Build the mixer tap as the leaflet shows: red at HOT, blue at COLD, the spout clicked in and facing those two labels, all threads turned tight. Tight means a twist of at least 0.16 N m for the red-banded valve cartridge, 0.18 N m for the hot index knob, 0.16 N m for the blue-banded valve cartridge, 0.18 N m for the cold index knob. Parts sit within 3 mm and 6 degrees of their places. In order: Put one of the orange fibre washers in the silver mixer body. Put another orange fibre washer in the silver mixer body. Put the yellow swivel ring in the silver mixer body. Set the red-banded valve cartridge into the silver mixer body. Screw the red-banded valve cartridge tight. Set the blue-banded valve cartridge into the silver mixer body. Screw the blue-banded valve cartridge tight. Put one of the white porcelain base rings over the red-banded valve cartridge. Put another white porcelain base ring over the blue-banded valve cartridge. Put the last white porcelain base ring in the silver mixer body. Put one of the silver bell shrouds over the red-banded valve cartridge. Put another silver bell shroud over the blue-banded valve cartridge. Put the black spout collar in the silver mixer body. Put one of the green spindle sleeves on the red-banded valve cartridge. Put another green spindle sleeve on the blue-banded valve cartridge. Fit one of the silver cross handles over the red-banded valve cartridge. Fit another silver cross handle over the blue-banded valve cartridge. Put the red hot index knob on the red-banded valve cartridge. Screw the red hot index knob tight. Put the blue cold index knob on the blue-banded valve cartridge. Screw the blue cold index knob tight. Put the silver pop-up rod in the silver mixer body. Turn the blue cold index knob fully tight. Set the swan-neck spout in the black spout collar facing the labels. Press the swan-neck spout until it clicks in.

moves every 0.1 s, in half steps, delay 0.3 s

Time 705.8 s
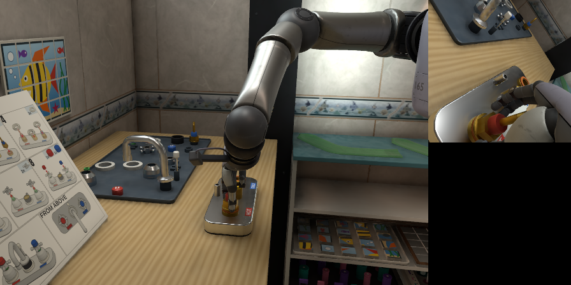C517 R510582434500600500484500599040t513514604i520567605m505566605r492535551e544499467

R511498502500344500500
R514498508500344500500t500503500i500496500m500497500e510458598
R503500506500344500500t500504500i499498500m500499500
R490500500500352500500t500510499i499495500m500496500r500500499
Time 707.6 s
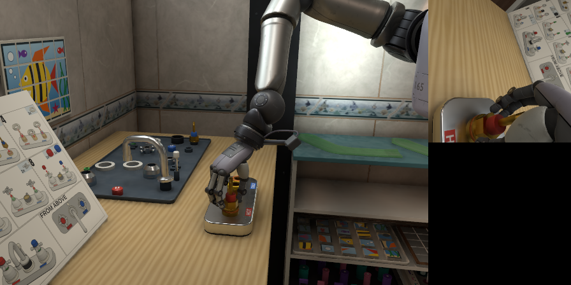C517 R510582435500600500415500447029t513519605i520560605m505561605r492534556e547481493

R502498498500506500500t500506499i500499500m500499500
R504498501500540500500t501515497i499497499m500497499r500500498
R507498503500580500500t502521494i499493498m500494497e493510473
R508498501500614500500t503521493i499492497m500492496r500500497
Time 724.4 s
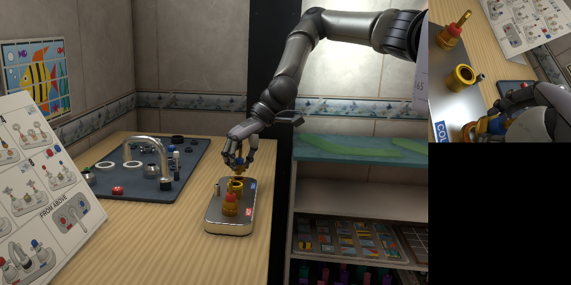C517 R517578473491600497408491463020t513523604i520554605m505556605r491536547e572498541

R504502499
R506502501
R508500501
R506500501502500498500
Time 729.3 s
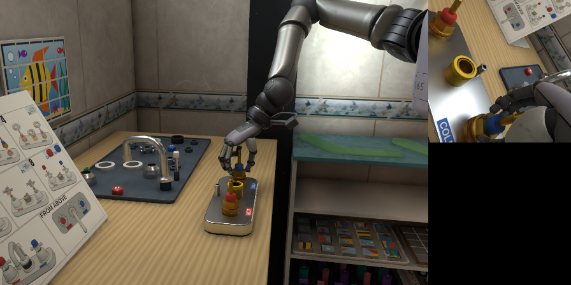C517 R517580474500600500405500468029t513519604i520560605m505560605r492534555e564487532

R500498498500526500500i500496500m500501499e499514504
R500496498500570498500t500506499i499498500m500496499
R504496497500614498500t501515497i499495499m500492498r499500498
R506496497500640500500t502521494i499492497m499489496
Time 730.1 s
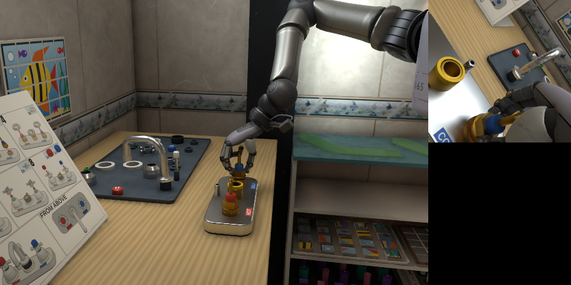C517 R517580474501600499400501509021t511522604i520556605m505555605r491534554e560490529

R504498491500656500500m499490496r500500498
R502498491500656500500
R501498494500658500500i497489497r500500498
R501498496500658500500
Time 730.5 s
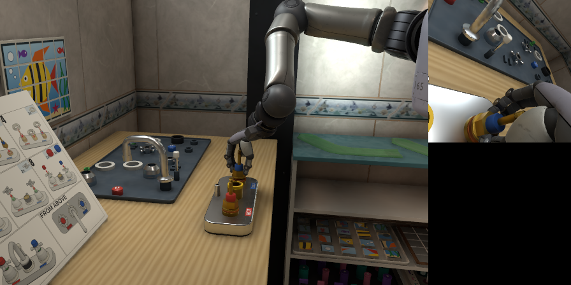C517 R517580474500600499440501580020t511523604i521556605m506555605r492534551e550494515

R500498498500656500500
R498498498500656498500t504518495r500501499e497546492
R498498500500630498500t502509498i499494499m500496499
R498498500500586498500t499500500i501500500m501500500r500500501
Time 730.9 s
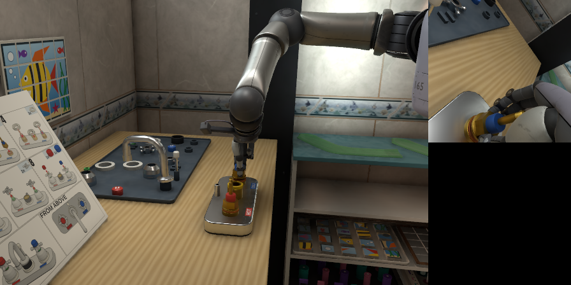C517 R517580474500600499521501598020t512523604i520556605m504554605r492534549e546500506

R498498500502516500500t500499500i500501500m500502500r500499501
R500500500500444502500t501498500i500503500m500503500
R502500500500388502500t501497500i500504500m500503500
R502498498500358502500t501492500i500508500m500508500r500500501
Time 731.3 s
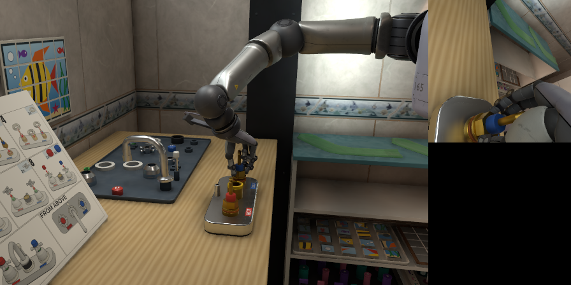C517 R517580474500600499581500558022t511522604i520556606m504555605r492535548e546506506

R504498497500348500500t501492500i500507500m500511499r500500504
R505498495500346500500m501508500r500500505
R507498495500344500500i500502500m501503500r500500504e518460541
R507496495500344502500r500500503e527462556
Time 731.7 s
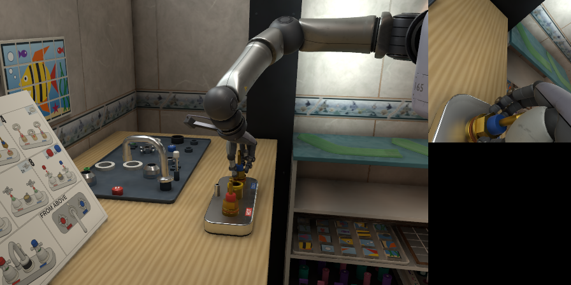C517 R517581474500600499551501586031t511518604i520561606m504560606r492534549e545503505

R508496497500344502500m500499500
R506498497500346502500
R506496497500344500500
R504494497502344500500
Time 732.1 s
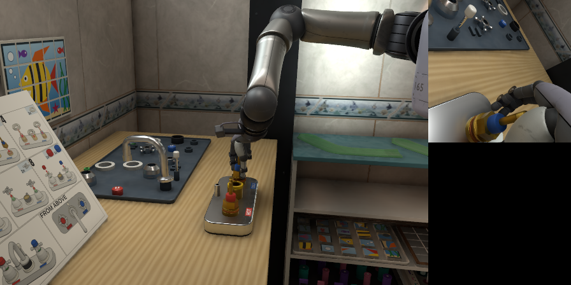C517 R517581474500600499469501595042t512512604i520566606m505567605r492534554e548497511

R500494498500344502500t500502500i500499500m500499500
R496498501500344502500t501509499i499496499m500496499r500500499e572480580
R496502501500370502500t500502500i500498500m500499500r500501500
R496502503500414502500t501509499i500495499m500495499r500500499
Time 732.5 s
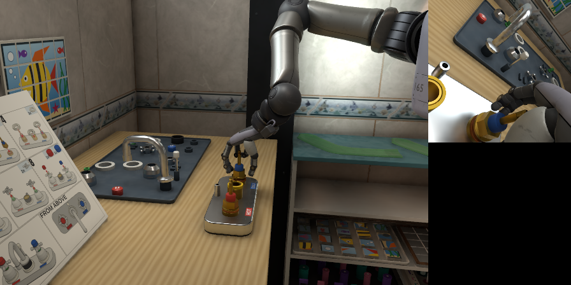C517 R517580474501600499408501540042t512512604i520566606m505567605r492534555e556491523

Rt500499500i500499500m500498500r500500501
Rt500506500i500497500m500497500r500500499
Rt499497501i500501501m500500501r500500501
Ri500501500
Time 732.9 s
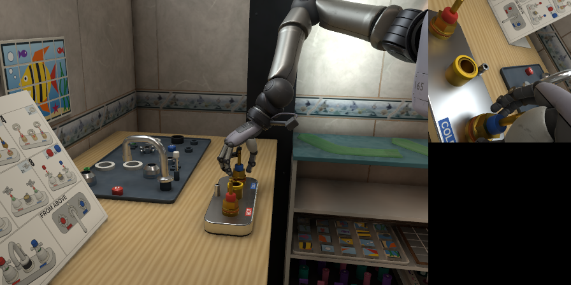C517 R517580474500600500405500468034t513517604i520563605m505564605r492534555e565488533

Rt500498500i500496500m500496500
Ri500495500m500495500
Ri500495500m500495500
Ri500495500m500495500
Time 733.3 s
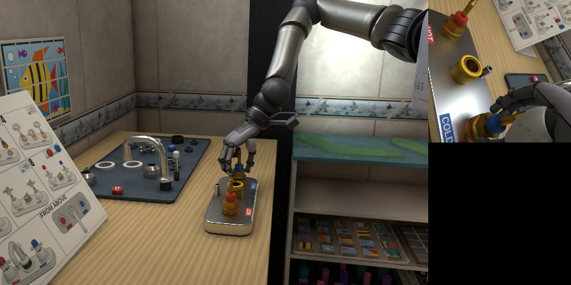C517 R517581474500600500407500462033t513517605i520562605m505562605r492534556e565487534

R502500498t500505499i500498499m500499499r500500499
Rt501512498i499495498m500497498r500500498
R502498498500508500500t501517496i499493498m500494497r500500497
R504496497500546500500t501512498i499494499m500495499
R504496499500592500500t501512497i499493498m500494498r500500498
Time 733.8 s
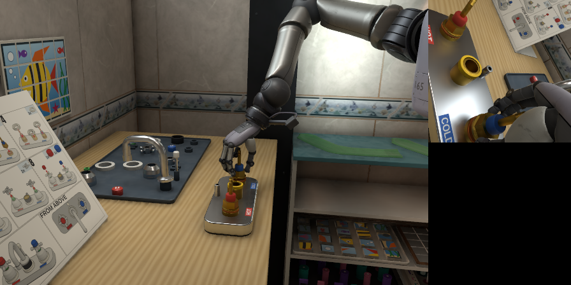C517 R517581474500600500407500462026t513518604i520557605m505556605r492534556e565487533

R506496497500630500500t501513497i499492498r500500498
R508496497500648500500t501513497i499491498m500493498r500500498e434528427
R509496494502654502500t502515497m499492498r500500498e429530413
R509496494502656500500t502516496i498490498m499491497r500500498
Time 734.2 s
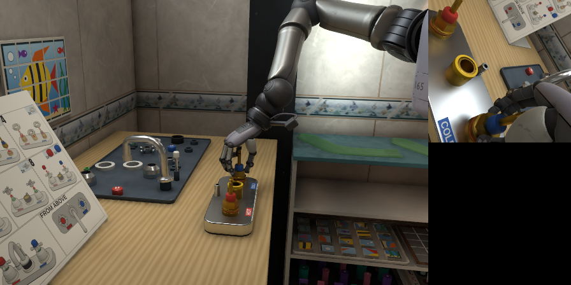C517 R517581474501600500402501480023t513521604i520556605m505556605r492534553e564489532

R509496494502656500500t503517495i498489497m499490496r500500498
R509498494502656500500r500501498
R507498495502656500500r500501498
R505498495502656500500
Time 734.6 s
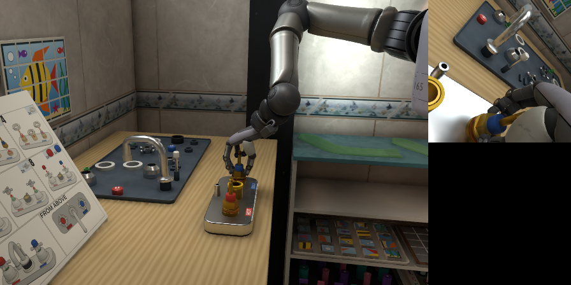C517 R517580474500600499418501558022t512522604i521556606m505556605r492534550e553493520

R503496495500656498500
R502496498500656498500t501516495r500501499
R502496500500656498500e496546489
R500498500500648500500t500513496i498491497m500493497
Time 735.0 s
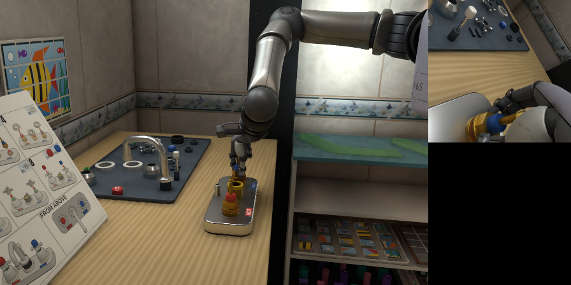C517 R517581474500600500489500599022t514522604i521556606m505556605r492535548e547499509

R500498500500610500500t500505499i499497499m500498499
R500498500500558500500t501500500i500501500m500501500r500499501
R500498500500480500500t501499500i500503500m500503500
R502498500498416500500t501498500i500504500m500504500
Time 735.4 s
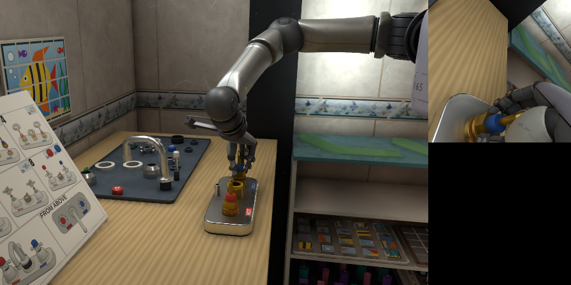C517 R517581474500600500567500575022t514521604i520556605m505555605r492536547e546506505

R502498498500370502500t500496500i500505500m500504500
R504498497500352502500t499491500i500509500m500508500r500499503
R505498495500346502500i500507500r500499505
R505498495500346500500t499496500
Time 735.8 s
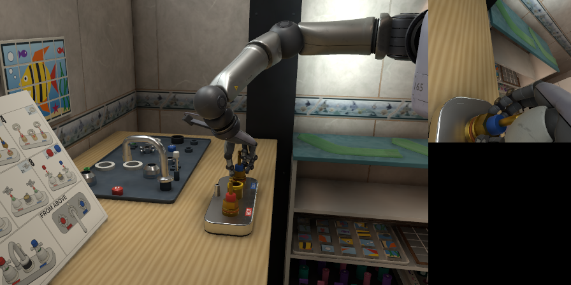C517 R517581474500600500573500568027t514519604i520559605m505558605r492535548e546506505

R507498495500344500500t499500500r500500504e520460545
R508498497502344500500i499500500r500500503e530464562
R507496495500344500500
R508496497500346500500
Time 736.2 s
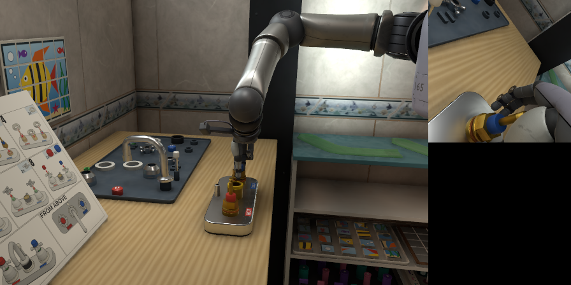C517 R517581474500600499501501600043t513511604i520567605m505566605r492534552e546500508

R506496497500346500500r500500501
R504496499500344502500t500504500i500496500m501497500
R500498502500344502500t500505500i500498500m500498500e577480589
R498498502500352502500t500503500i500497500m500498500
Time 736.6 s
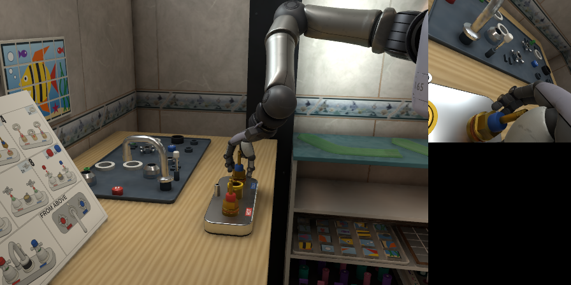C517 R518581474501600499425501567042t513512604i520567605m505566605r492534555e552494518

R496498501500392502500t500509500i500490500m500490500
R494500499498436502500t500503500i500498500m500499500
Rt501510498i500495499m500496499r500500498
Rt501515496i499493498m500494498
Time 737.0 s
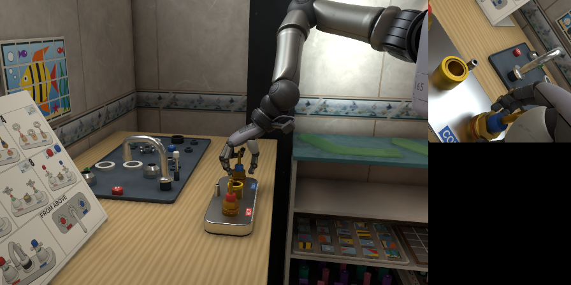C517 R518581474501600500401501489036t513516604i520564605m505564605r492534556e563490532

Rt501519494i499489497m500490497r500500497
R500498498500508500500
R500496498502548500500r500500498
R502496500502594500500r500500498
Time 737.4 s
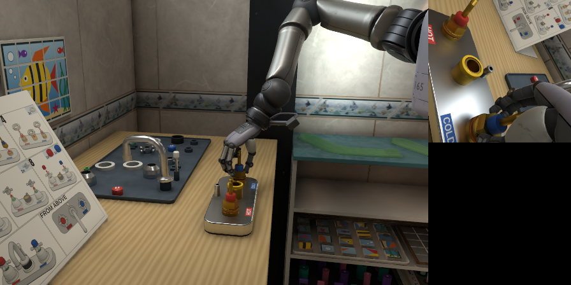C517 R517581474500600499407500462024t513522604i520559605m505558604r492534554e565488534

R504496499500632500500t502517495r500500498e449528453
R508496497500648500500r500500498
R509496496500654500500
R509496494502654500500r500500498
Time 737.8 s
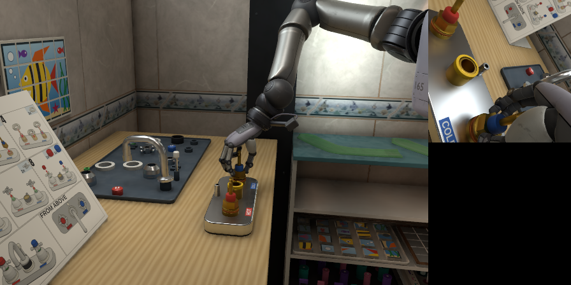C517 R517581474501600500402501480022t512523604i520558605m506557604r492534551e564489533

R509496494502656500500e443536411
R509496494502656500500e455540423
R507496495502656500500i499490498m499491497r500501499e465546433
R505496495502656500500
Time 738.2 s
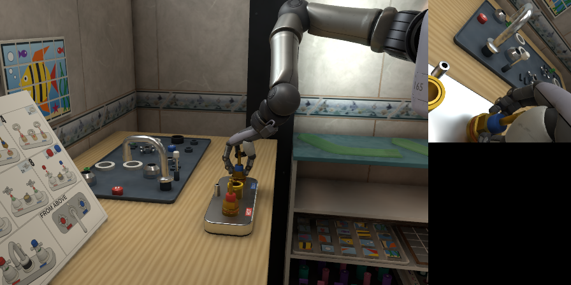C517 R517581474501600499418501558022t513524604i520558605m506558604r492534549e553493521

R504496497502656498500
R502496500500656498500
R500496500500656498500r500501499
R500496500500648500500t500513496i499492498m500494498
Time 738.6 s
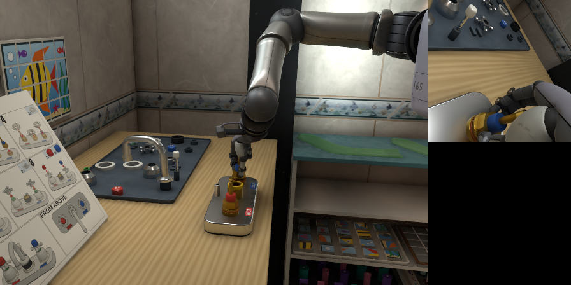C517 R517581474500600499489501599022t514524604i520559605m505558605r492535548e547500509

R500498502502610500500t500505499i500498500m500498500r499500500
R500498502500556500500t500499500i500501500m500501500r500499501
R500498502500480500500t501499500i500503500m500503500
R500500500498416502500t501498500i500504500m500504500
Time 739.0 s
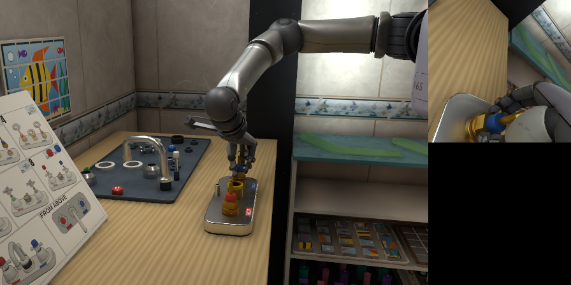C517 R517581474500600499567500574022t514523604i520558605m505557604r492536547e546506505

R502498498500372502500t501497500i500505500m500505500e498474502
R504498497500352502500t500491500i500506500m500506500r500499503
R505496495502346500500t499493500r500499505
R507498495500344500500r500499505
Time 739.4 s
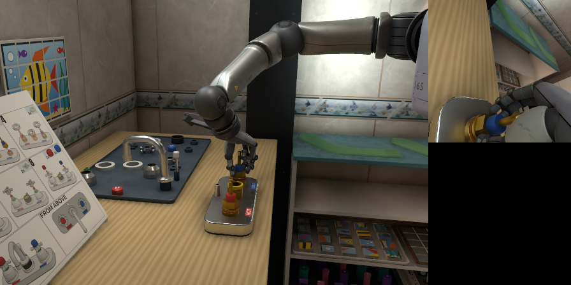C517 R517581474500600499573500568028t514520604i520561605m505560605r492535548e546506505

R507498495500344500500t499498500r500500504
R508498497500344500500m500501500r500500503e529462560
R508498497500344500500e540466576
R508498497500344502500e550468582
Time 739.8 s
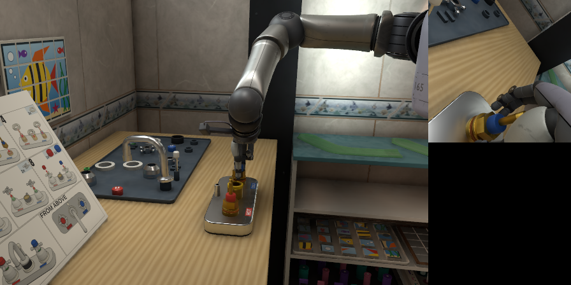C517 R517581474500600500501500600041t513513604i520567605m505566605r492533552e546501508

R506496497500346502500e564474596
R506494499500346502500t500504500i500496500m500496500
R500496500500344502500i499498500m500499500
R494500501500352502500t500510499i499495500m500496500r500501498
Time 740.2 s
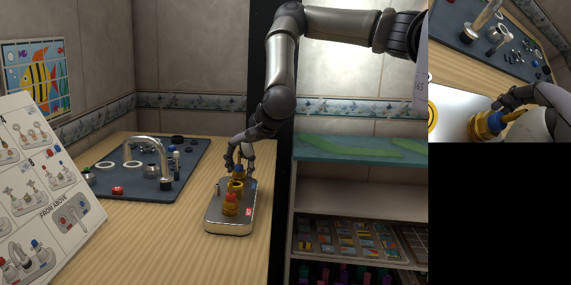C517 R518581474501600499425501567042t513512605i520567605m505567605r492533555e552495519

R492500501500390502500t500503500i500498500m500499500r500501500
R494500501t500509498i500494499m500495499r500500499
Rt500497500i501500500m500500501r500500501
R500498498500492500500i500501500
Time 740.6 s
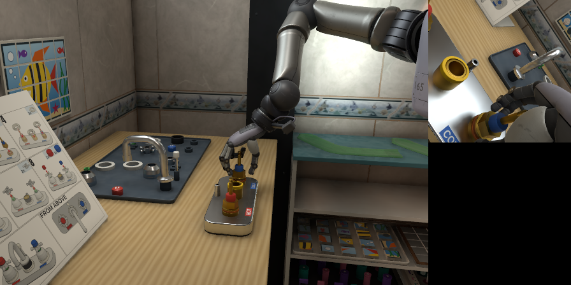C517 R518581474501600500401501489035t513517604i520564605m505564605r492534555e563491532

R500498498t499494501m500501501r500500501
Rt500497501
Rt500499500
Rt500506500i500495500m500494500
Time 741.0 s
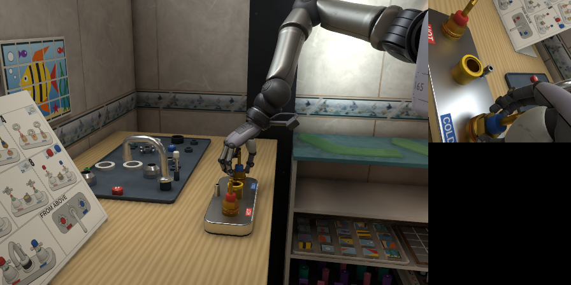C517 R517581474500600500407500463031t513518604i520561605m505562605r492534555e565489534

hold
Ri500495500m500494500
Rt500505500i500495500m500499499
Rt500503499i500499500m500497499
Rt501510498i499497499m500494498r500500498
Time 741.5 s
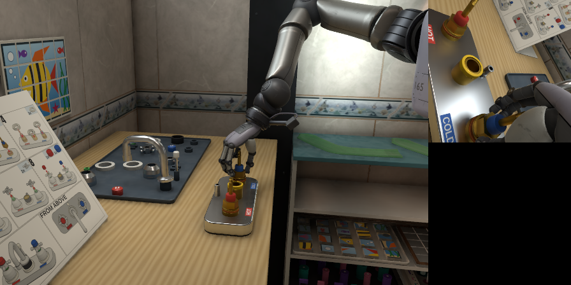C517 R517581474500600500407500462027t513520605i520559605m505559606r492534555e565488534

R502498498500526500500t501514496i499495498m499491497
R502498500500570500500r500500497
R504496497500614500500t501514496i499493498e459528467
R506496497500642500500r500500498
R507496495500652500500r500500498
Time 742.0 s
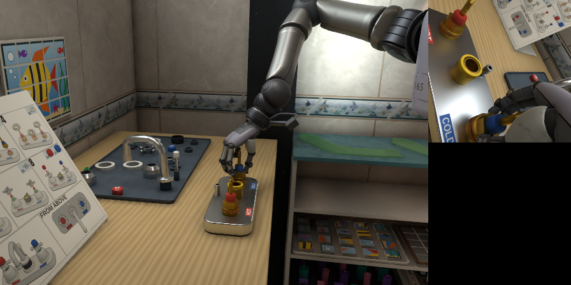C517 R517581474500600500405500467022t512522604i520556605m505556605r492534554e565489534

R509496494502654502500t503515495i499492498m501492497r500500498
R509496492502656502500t503517495i499491498m501491497r500500498e436534406
R509496492502656500500t504518494i498490497r500500498e447540412
R505496493502656500500m500490496r500501498e460544426
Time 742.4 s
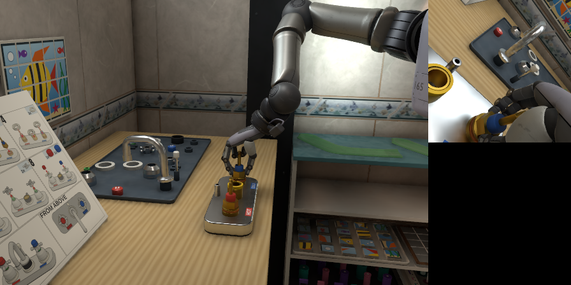C517 R517581474501600499408501539021t511523604i520556605m504556605r492534551e558493527

R503498493500656498500m499489496
R501496496500656500500r500501499
R501496496500656500500
R500496498500656500500
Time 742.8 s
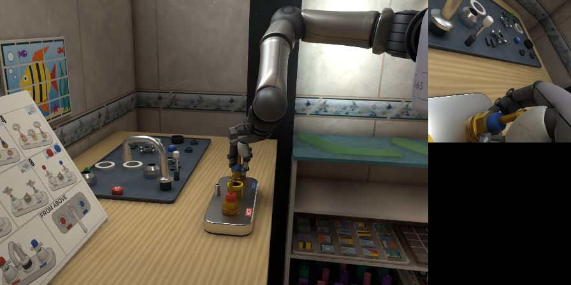C517 R517581474500600500468500595021t513524604i520557605m506556605r492535548e549498513

R498496500500656500500t502518494i499489497m500491496r500501499
R498496500500630500500t501509498i499495499m500496499
R498498502500586500500t500501500i500501500m500501500r500499500
R500498502500516500500t501499500i500502500m500502500r500499501
